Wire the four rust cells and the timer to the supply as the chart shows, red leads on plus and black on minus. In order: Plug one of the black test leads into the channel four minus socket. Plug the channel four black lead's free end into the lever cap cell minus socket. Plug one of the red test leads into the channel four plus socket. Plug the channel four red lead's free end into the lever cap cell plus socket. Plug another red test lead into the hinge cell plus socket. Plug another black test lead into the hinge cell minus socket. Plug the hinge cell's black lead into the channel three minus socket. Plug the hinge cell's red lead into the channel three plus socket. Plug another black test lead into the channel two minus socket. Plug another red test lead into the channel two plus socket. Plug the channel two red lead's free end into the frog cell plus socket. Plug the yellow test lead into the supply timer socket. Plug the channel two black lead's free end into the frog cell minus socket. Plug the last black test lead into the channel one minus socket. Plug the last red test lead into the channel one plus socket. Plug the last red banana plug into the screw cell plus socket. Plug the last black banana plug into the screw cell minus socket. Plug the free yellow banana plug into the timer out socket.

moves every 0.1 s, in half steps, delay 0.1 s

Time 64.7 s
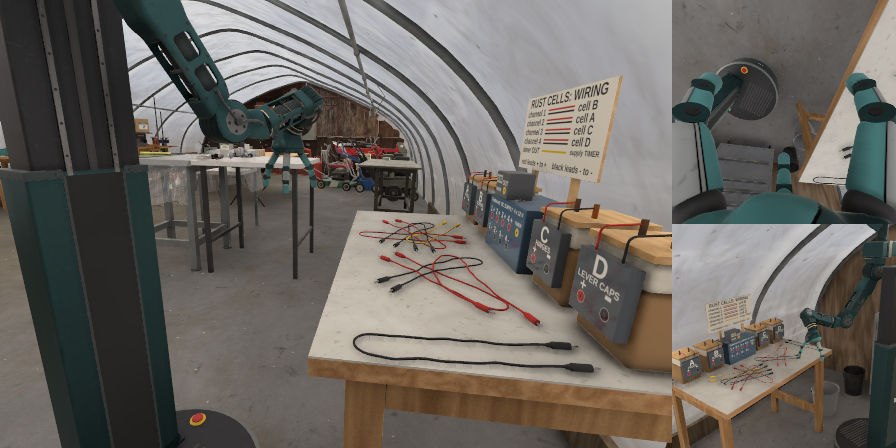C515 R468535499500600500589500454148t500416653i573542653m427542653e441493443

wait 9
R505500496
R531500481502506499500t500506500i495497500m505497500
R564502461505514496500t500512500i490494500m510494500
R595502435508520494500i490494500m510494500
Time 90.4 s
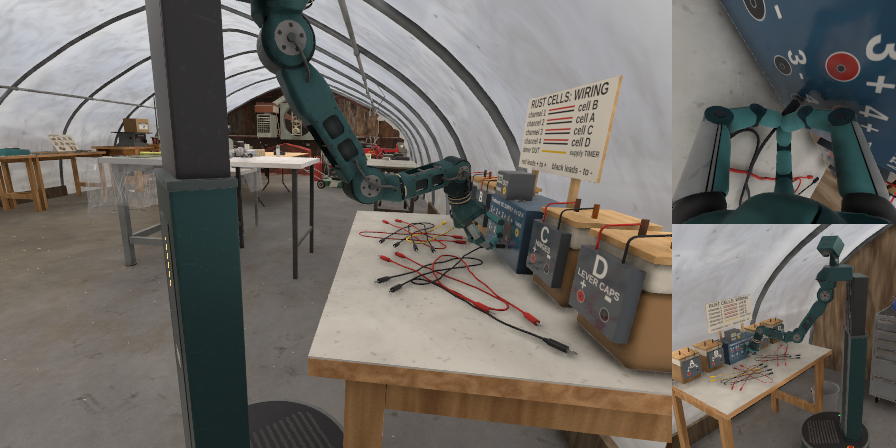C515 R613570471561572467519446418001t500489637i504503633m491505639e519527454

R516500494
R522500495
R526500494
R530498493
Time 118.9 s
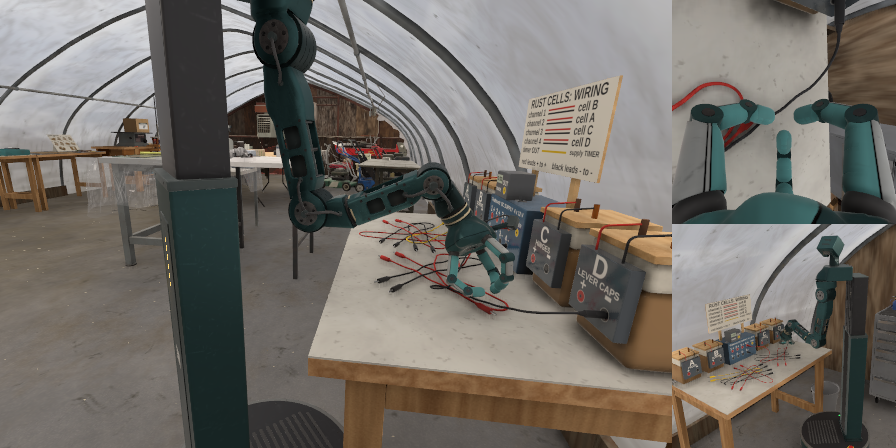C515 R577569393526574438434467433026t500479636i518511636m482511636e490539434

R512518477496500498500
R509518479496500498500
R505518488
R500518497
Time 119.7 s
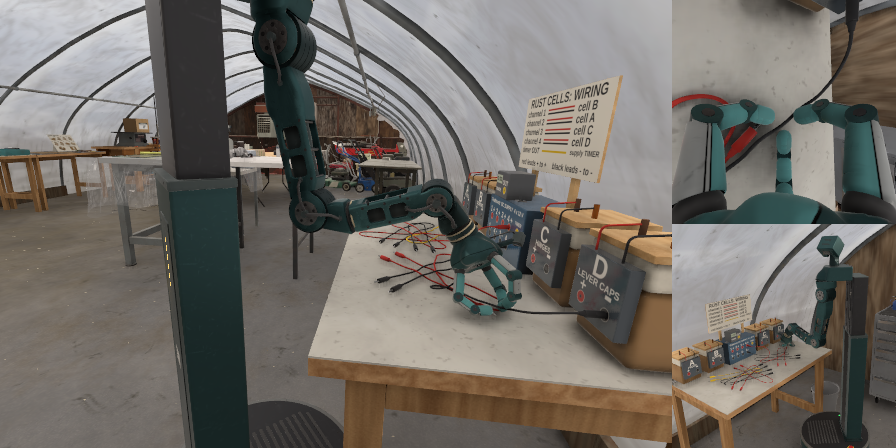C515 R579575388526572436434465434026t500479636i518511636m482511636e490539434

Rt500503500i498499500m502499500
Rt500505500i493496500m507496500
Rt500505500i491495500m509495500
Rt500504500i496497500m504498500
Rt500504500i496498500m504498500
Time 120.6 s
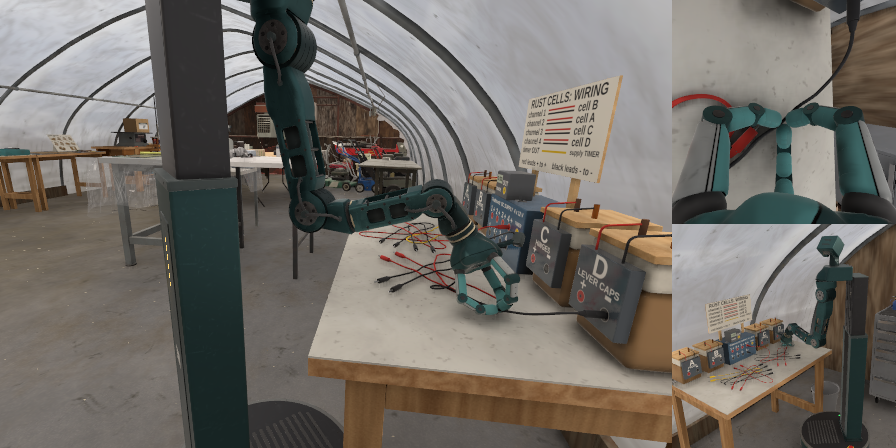C515 R579575388527572436434465434007t500487636i510506636m490506636e490539434

Rt500502500i498499499m502499499
R499500498
R486498493504498502500
R471496488510494505500t500501499i499499499m501499499
R461500486511492507500
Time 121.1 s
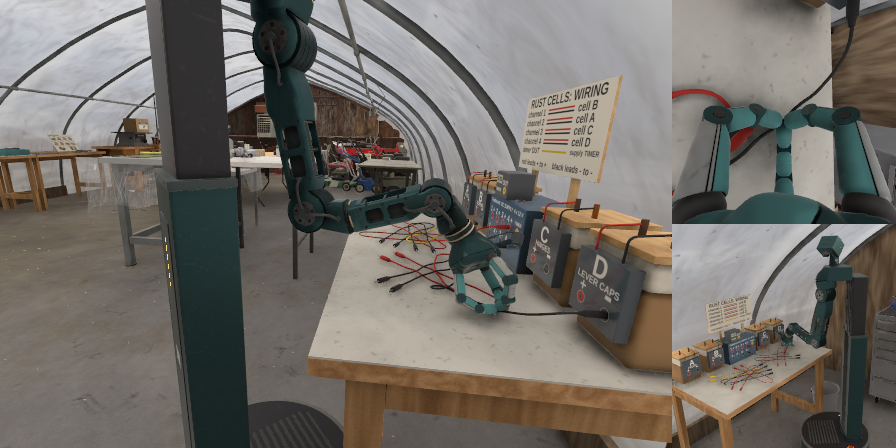C515 R577575387527573438435466432004t500488636i508505635m492505635e490539434

R461504486510494505500
R461510486511494504500t500501500
R463512487512494505500
R467516489511494507500t500500502i502501502m498501502
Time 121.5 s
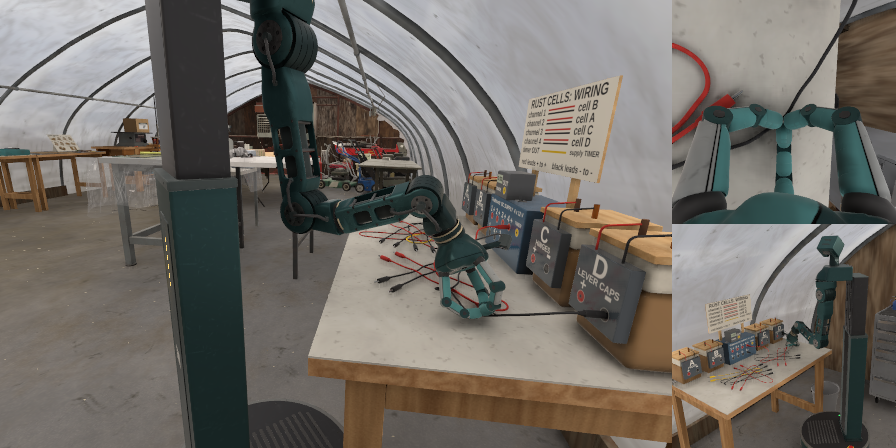C515 R569577384527579446440470426003t500489635i508505635m492505635e486540433

R472518492508494506500
R483512496
hold
R497502503500500500500
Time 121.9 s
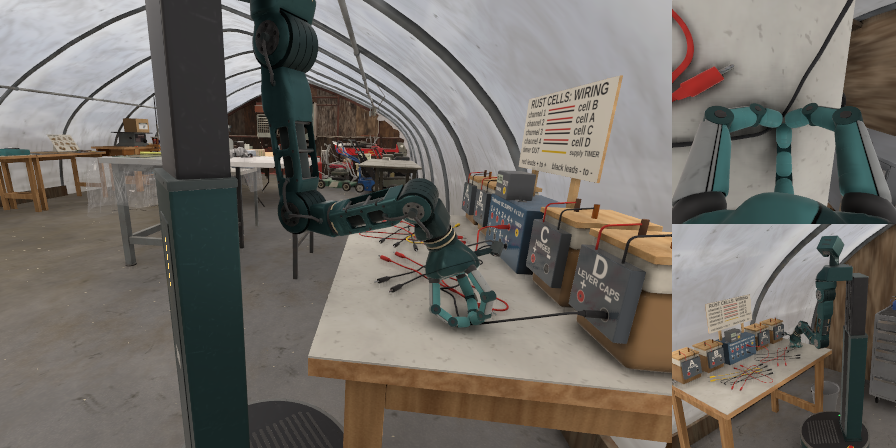C515 R564579383527583450443472423006t500489637i509505637m491505637e484540433

hold
hold
Rt500500499
R500500500t500497499i503502500m497502500
Rt500490499i508504500m492504500
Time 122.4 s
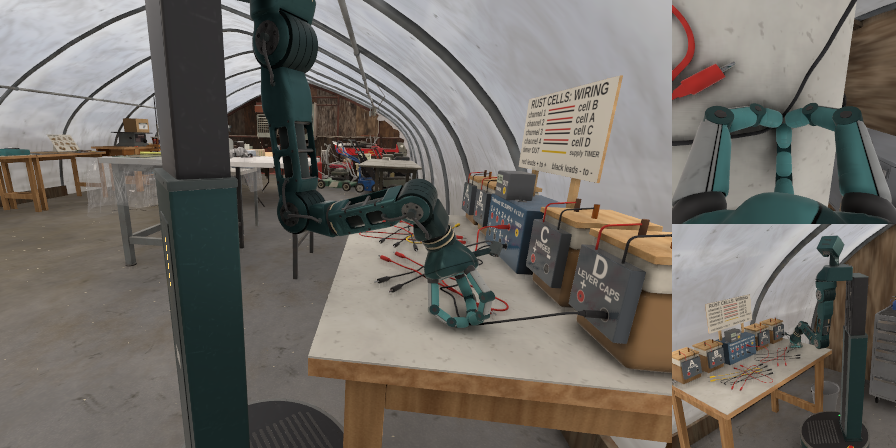C515 R564580383527583450443472423006t500489637i510506637m490505637e484540433

Rt500488499i508505500m492505500
Rt500489499
Rm496502500
Rm497502501
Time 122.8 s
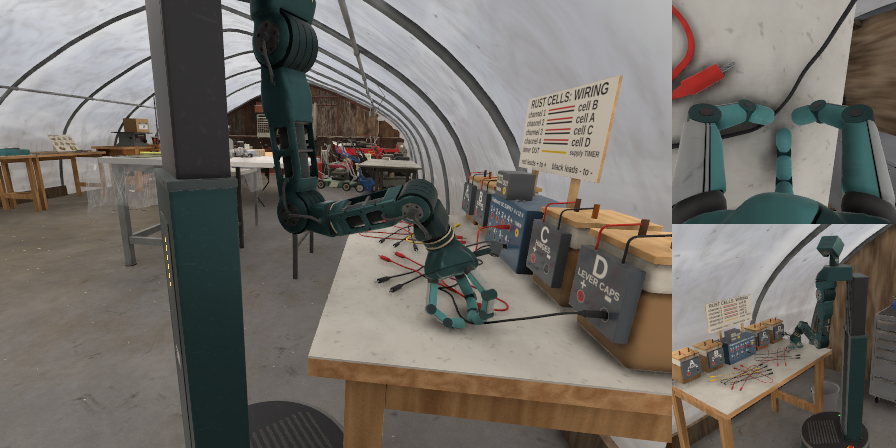C515 R564579383527583450443472423024t500477636i517510637m484509636e484540433

R501494502m497502500
R502476506t500501501
R509460516500502500500i498499499m501499499
R522454547503506500500t500504500i497498498m504498499
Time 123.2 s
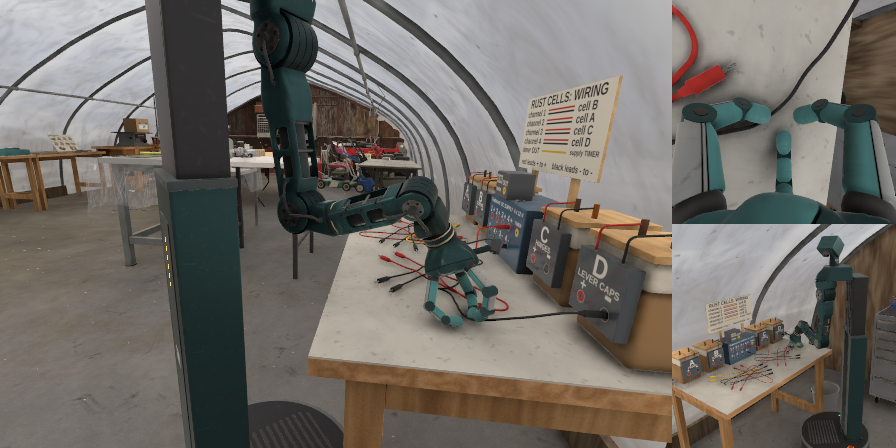C515 R564577384527583450443472423029t500475636i518510637m481511636e484540433

R534458574504510502500t500504500i500500499m501499500
R539470583504512502500t500502499i498499499m501499499
R535486575504512502500t500501501i502501501m499501501
R524506556
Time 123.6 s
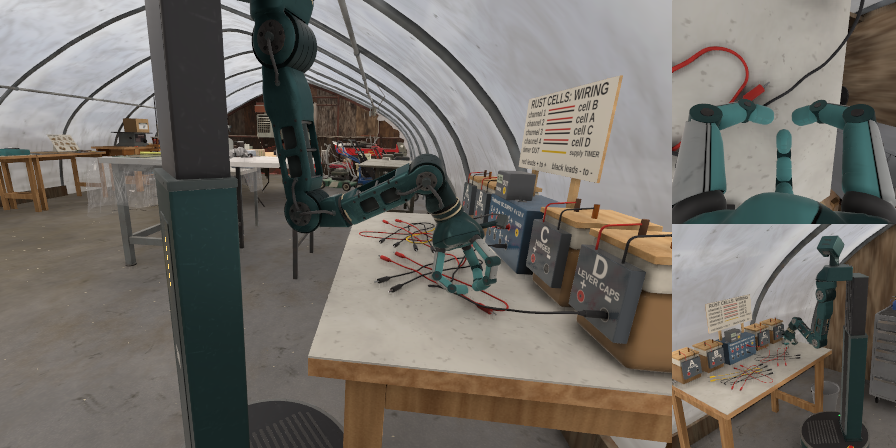C515 R571569397522584451439473426024t500479636i517510636m483510636e489539434

R514518532501504502500
R506514513
R503506503502500499500
hold
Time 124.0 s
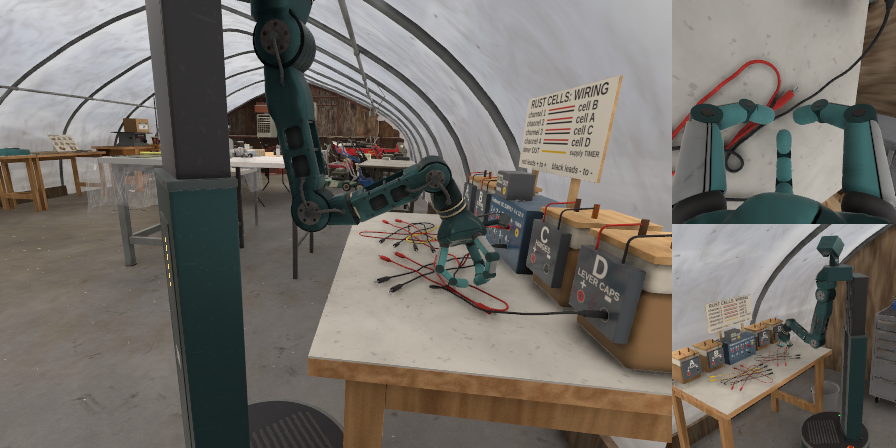C515 R574571406519585450436473428025t500479637i518510636m482510636e491539435

hold
hold
R502512490500508500500
R506522482500516500500
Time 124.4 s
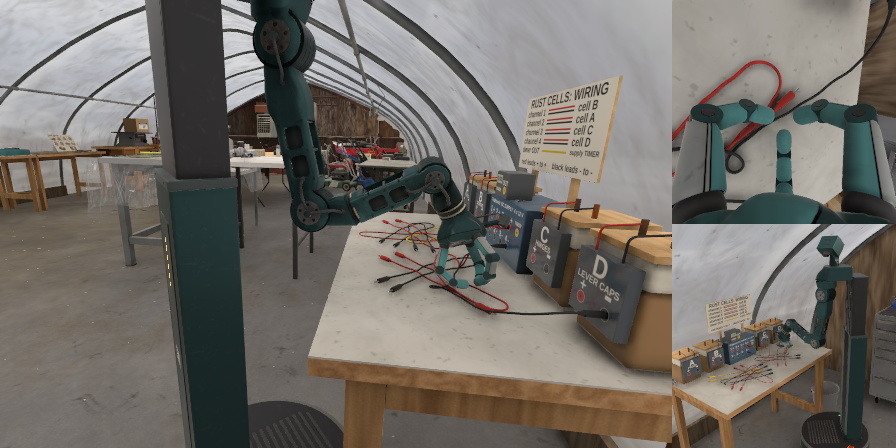C515 R574571406520585451436474428025t500479637i518510636m482510636e491539435

R509524479500518500500
R507524481500516500500
R504524489
R500522497
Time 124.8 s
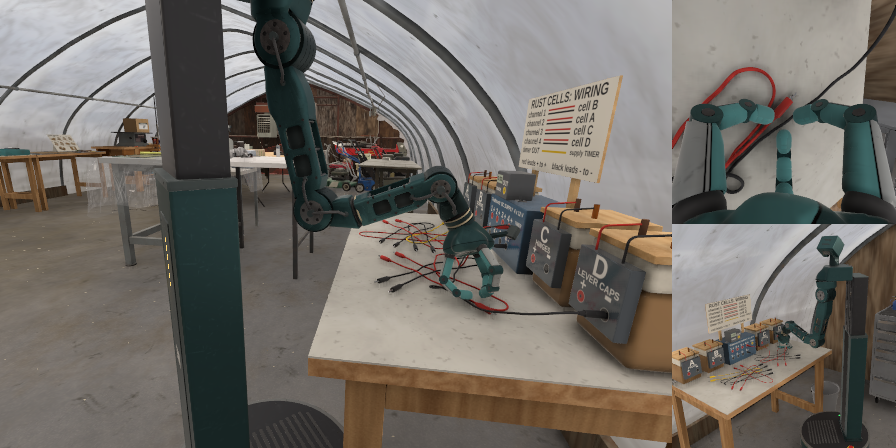C515 R575576402513585449427473437025t500479637i518510636m482510636e493539434

R500518500499500498500
R500516500
R498512501
hold
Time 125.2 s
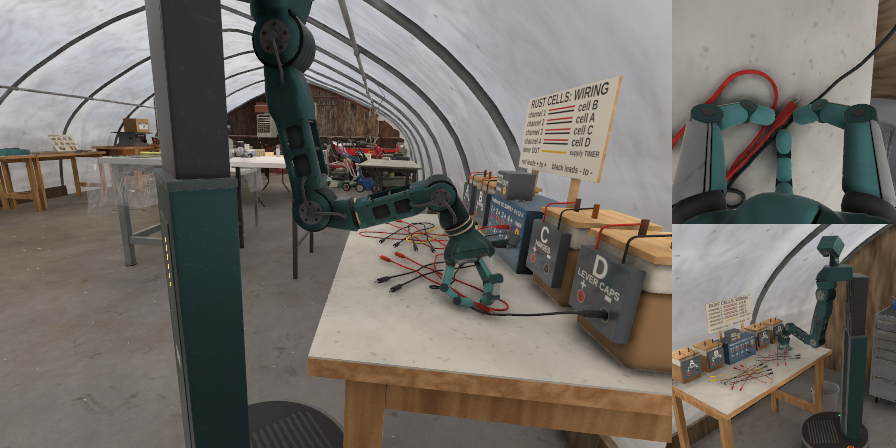C515 R576580401513585448426474438024t500480636i518510636m483510636e492539435

Rt500504501i496498500m503498501
hold
Rt500504501i496497500m503498501
Rt500503501i496497500m503498501
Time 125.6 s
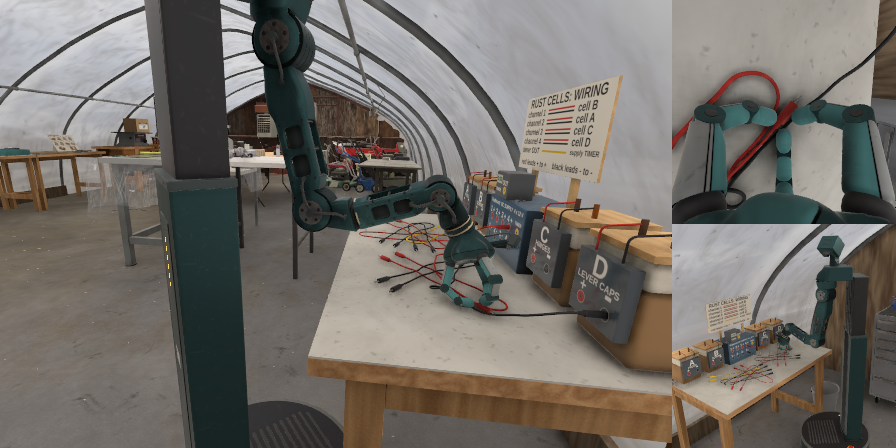C515 R576580401514585449427474437019t500483636i516509637m485509635e492539435

Rt500503501i496497500m503498501
Rt500503501i496497500m503498501
Rt500499501i499500500m503498501
Rm501499501
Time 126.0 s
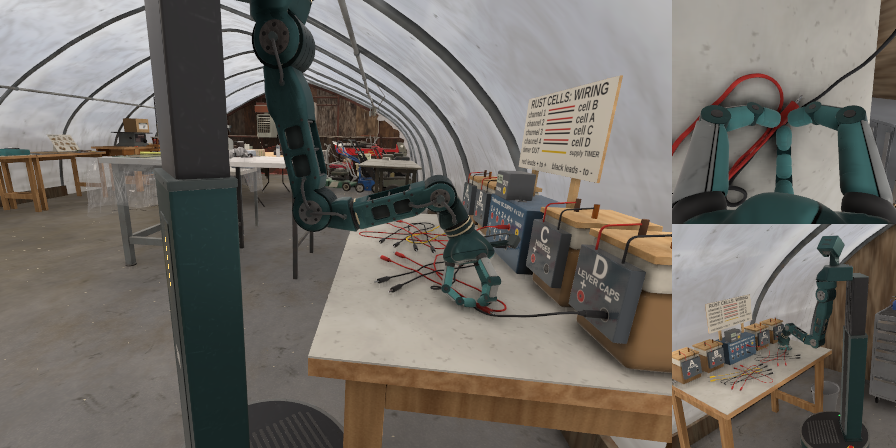C515 R576580401513585449427474437011t500487636i512507637m488507636e492539435

Rt500502498i496497497m503498498
Rt500503498i495497497m504498497
R500502497t500504498i494497497m504497497
R499492498i495497497m505497496
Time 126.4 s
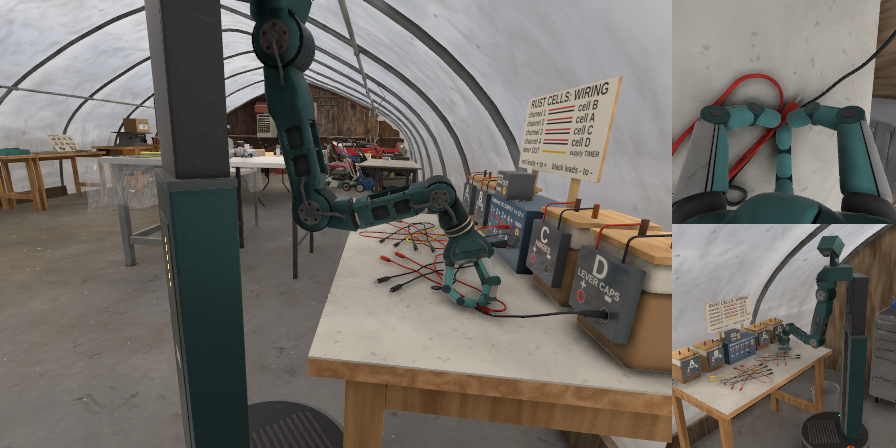C515 R576580401514585448427474438009t500486636i510506635m489506636e492539435

R500476500497500500500t500505498m506497496
R500460500490500498500t500505498i496497498m506496496
R500456500486500496500i498499500m504498498
R498462501487500498500i497498500m506497497
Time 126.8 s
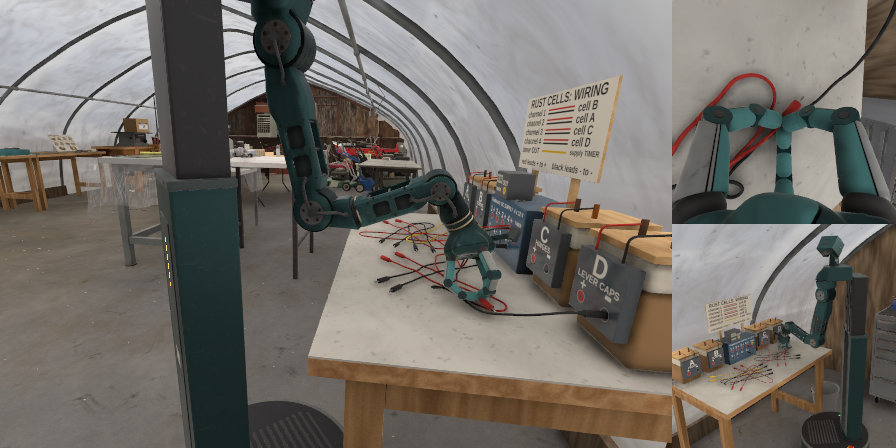C515 R576575401514583446426472438003t500489635i506503633m491505635e492539435

R501474502490500498500t500505497i497498499m507496496
R501488502
Rt500506497i496498498
Rm507496495
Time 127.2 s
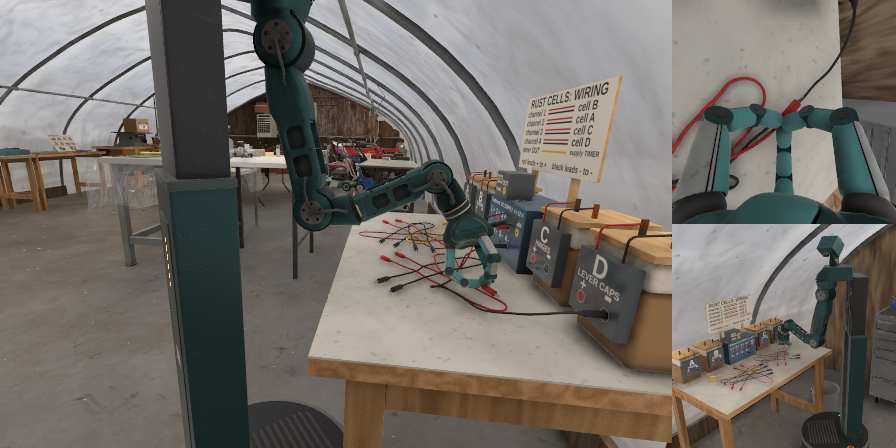C515 R576569401515579440426469440002t500489636i505503633m491505636e492539436

hold
R502490496500496500500
R505474490500488503500
R512466480497472505500
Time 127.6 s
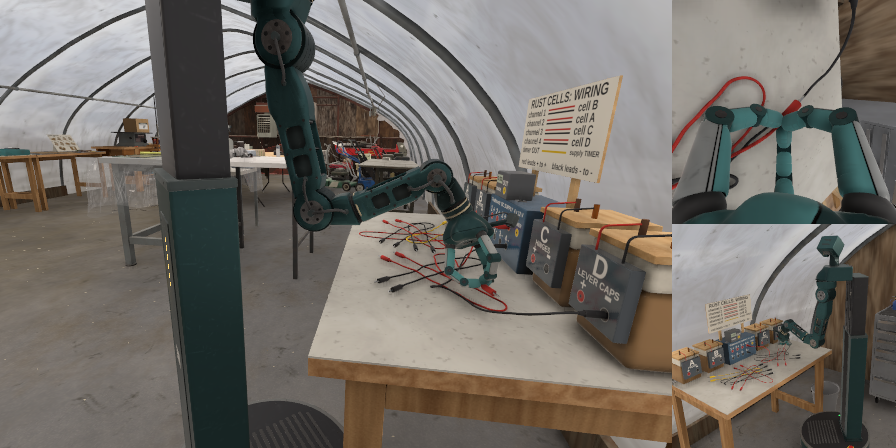C515 R576568401516579440427469439002t500489637i505503634m491505636e492539435

R517466467494452508500
R517472462491440511500t500506495i495497497m509495494
R519476463489436509500t500507495i494497496m510495493
R519482463488434508500t500508494i493496495m510494492
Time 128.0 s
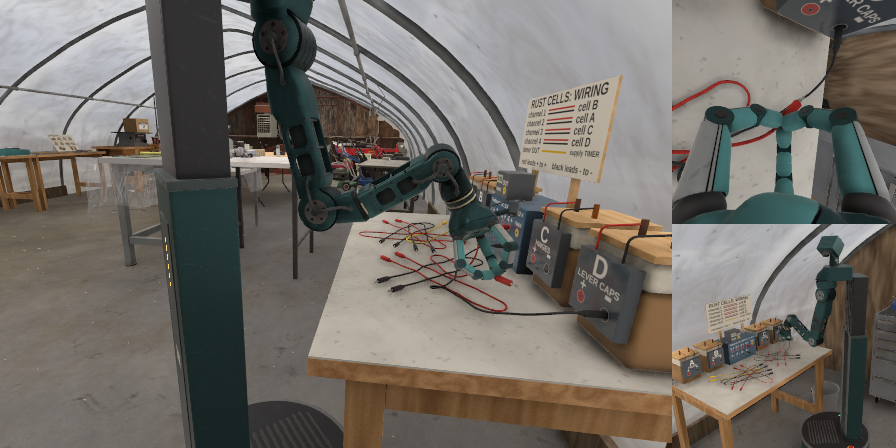C515 R579561395531577444452462421002t500489637i505503634m491505637e496538432

R520488462487432506500t500509494m511494491
R523498465485434505500
R528512471485436505500i493496495
R534524479488448502500
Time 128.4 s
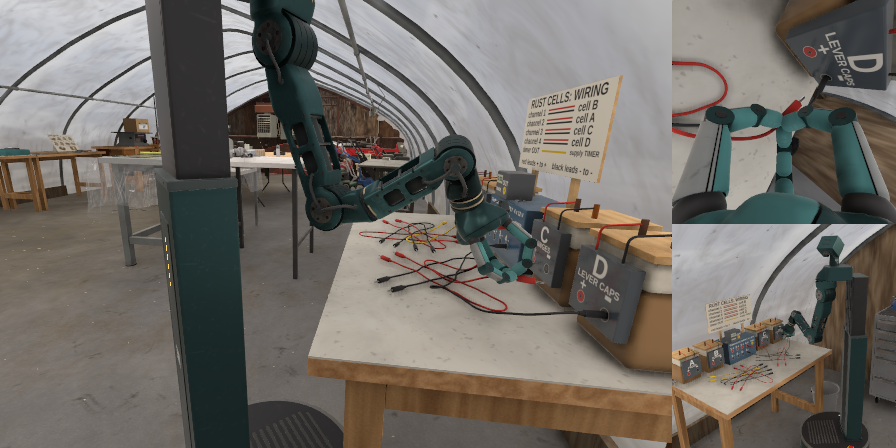C515 R584559387552574458497452412001t500490637i505503634m491505637e501535424

R544526486493466501500
R540520495496484501500
R527510498497494500500
R513502500t500507495i494497496m510494493
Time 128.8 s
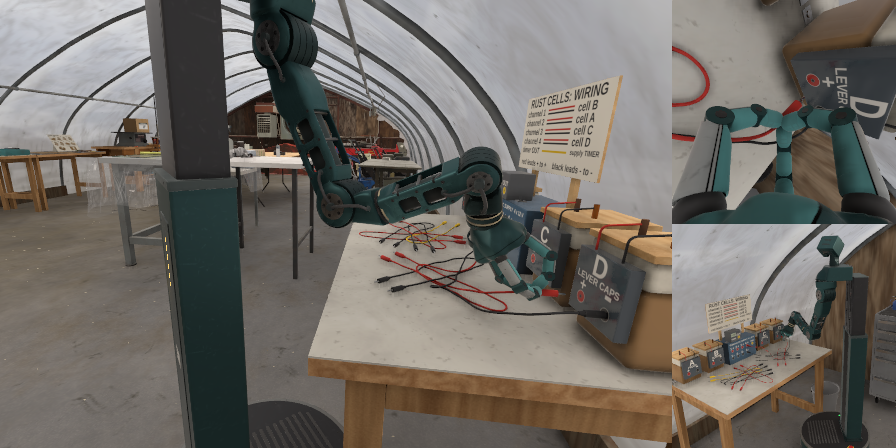C515 R593564384562573470522447418001t500490637i505503634m491505637e507532419

R506498500i496497497m508495494
Rt500506496
hold
hold
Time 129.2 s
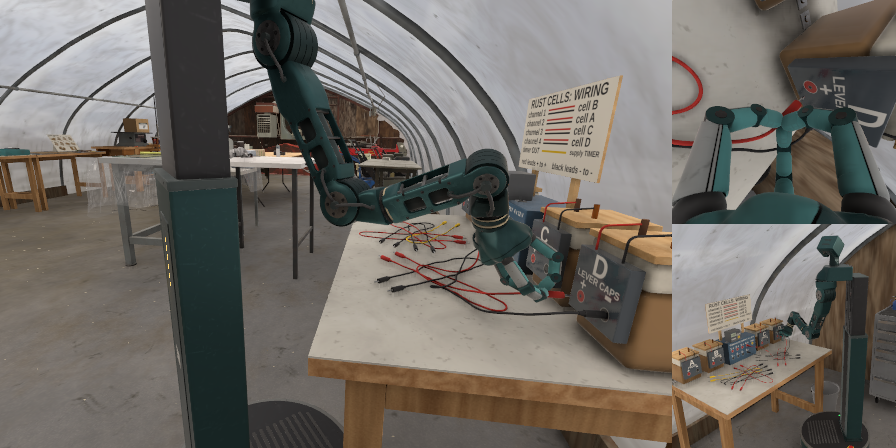C515 R595564384562572470522447418001t500489637i505503634m491505637e508531419

R511500501
R520498502
R518498500500498500500
R514500498
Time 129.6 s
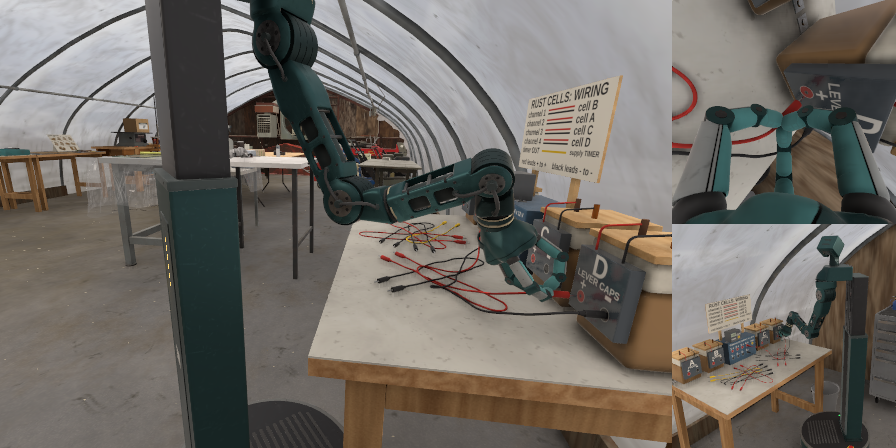C515 R598564384562572470522447418001t500489637i505503634m491505637e510531419

R514500498
R512498498
R513498497
R516498497t500507495i494497497m509495493
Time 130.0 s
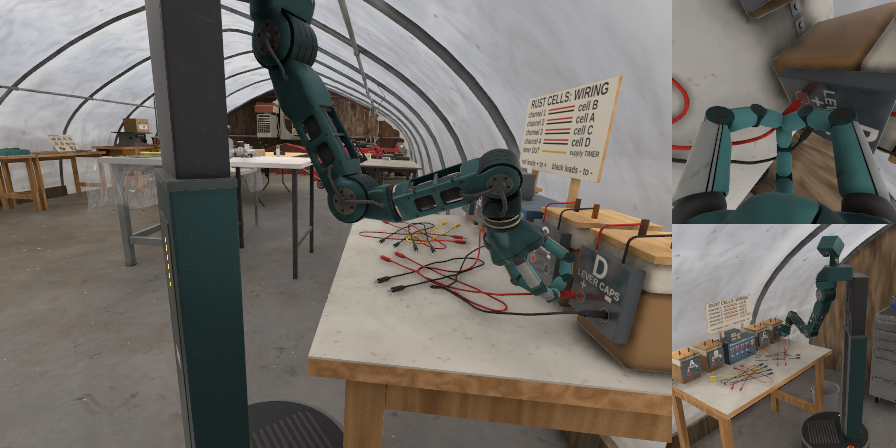C515 R600564384562573470523447418002t500489637i505503634m491505637e512529418

R519498497t500508494i494496496m510494492
R520500496t500509494i493496495m511493491
R523498496
R526496496
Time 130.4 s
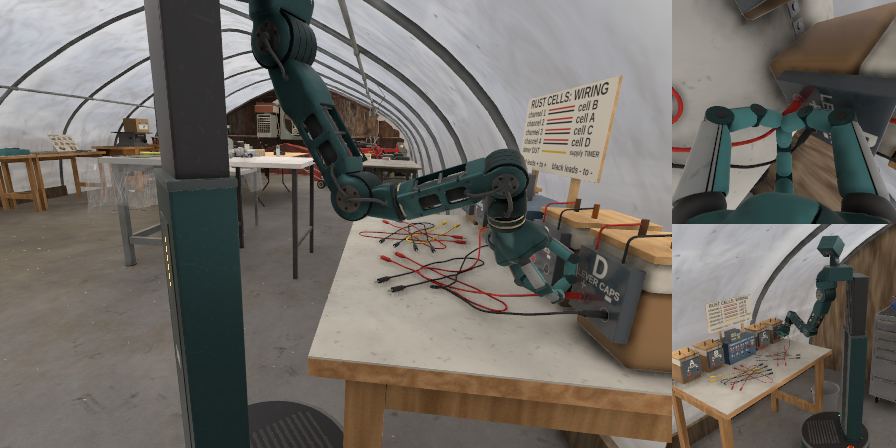C515 R602564383562573471523447418001t500489637i505503633m491505637e514528417

R530496495
R527500495
R527498495
R525498495
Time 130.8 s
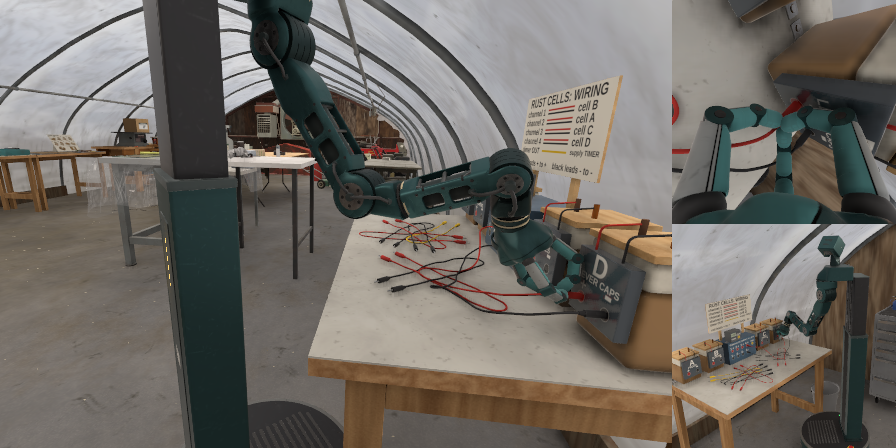C515 R603564383561573471523448418002t500489636i504502633m490506637e516527416

R517498496
R509498498
R500498500
R493498501
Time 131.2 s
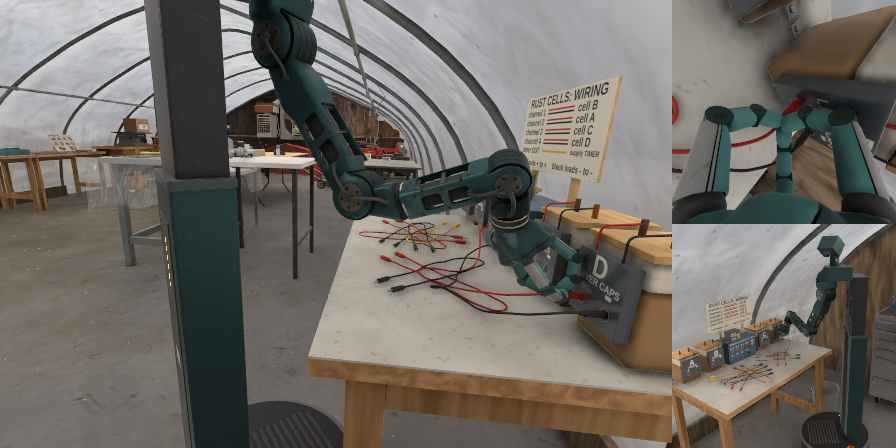C515 R603564383562573471523447418001t500489637i504502633m490506637e515528417

R493498501
Rt500507495i496498497m509495493
Rt500508495i495497497m510494493
Rt500508494i494496496m511494491
Ri493496495
Rt500504495i498499497m507496493
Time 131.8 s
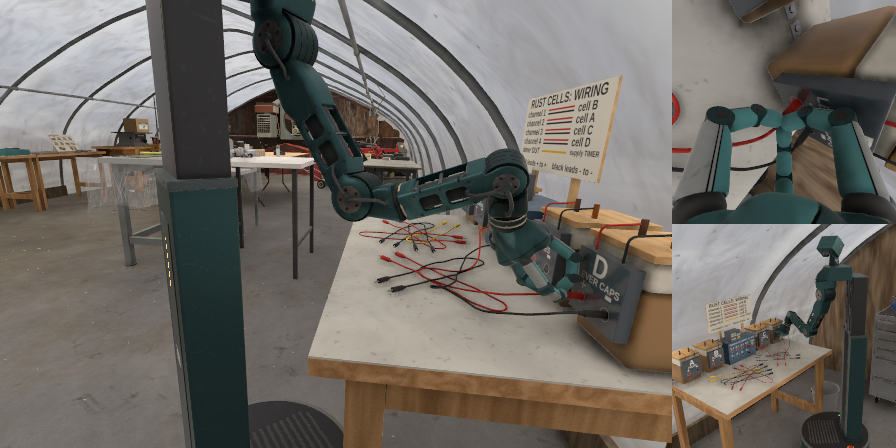C515 R602564384563572470523447418001t500490638i505503634m491505638e514528417

Rt500496499i507504501m498501497
Rt500490500i513507502m492505498
Rt500489501m491505500
Rt500492500
Rt500498499i504502501
